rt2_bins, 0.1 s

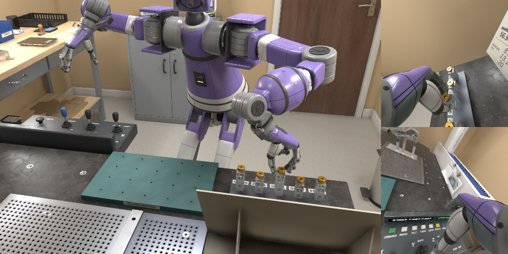R 351 -332 272, 0 0 -100, 95 -30 0, 96, tips 15 -12 123, 21 106 124, 4 106 125, -13 107 122. L 408 456 117, 1 0 -100, 66 -75 0, 27, tips 15 -26 125, 23 -68 125, 7 -68 126, -10 -40 66. Camera 1225 640 695, -76 -44 -48, -50 87 -1

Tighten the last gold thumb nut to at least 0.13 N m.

0 128 128 128 128 128 128 0 128 128 128 128 128 128 128 128 128 128 128 128 128 128 128 128 128 128 184 128 128 128 128 128 128 128 128 128 128 128 128
